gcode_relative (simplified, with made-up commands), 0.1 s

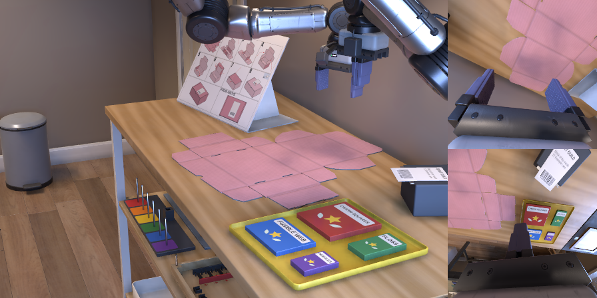R 347 -181 282, 0 0 -100, 0 -100 0, 0. L 502 -12 202, 0 0 -100, 0 100 0, 94. Base. Camera -864 -1003 645, 66 67 -34, 71 -70 -1

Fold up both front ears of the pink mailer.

M100 (base) 3.5 10.0 -3.0
